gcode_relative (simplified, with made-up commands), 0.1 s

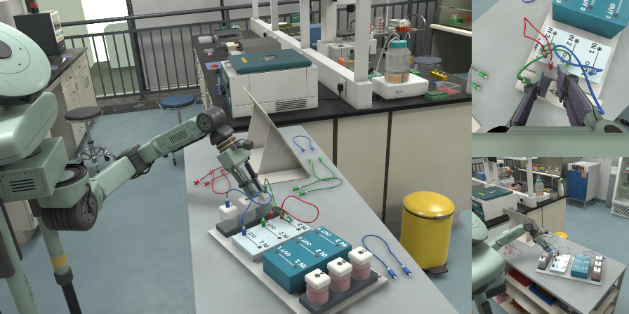R 738 76 129, 42 -37 -83, -69 -72 -4, 24. Base. Camera 572 -1055 750, 9 91 -41, 99 -14 -8

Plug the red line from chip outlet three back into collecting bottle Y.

G91 G1 X5.6 Y-4.2 Z-7.9
